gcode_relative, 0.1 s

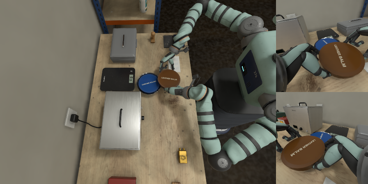R 508 -69 71, -12 68 -72, 99 17 0, 41, tips 8 3 104, 10 76 105, 6 37 61. L 491 35 71, 10 -57 -81, -98 -18 0, 40, tips 7 -4 104, 10 -75 104, 5 -37 61. Camera 635 378 832, 5 -38 -92, -100 -2 -5

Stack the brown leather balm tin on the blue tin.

T1 G91 G1 X21.1 Y1.0 Z0.4 A0.0 B0.0 C0.0 S26.1
T2 G91 G1 X20.8 Y1.8 Z0.6 A0.0 B0.0 C0.0 S36.1
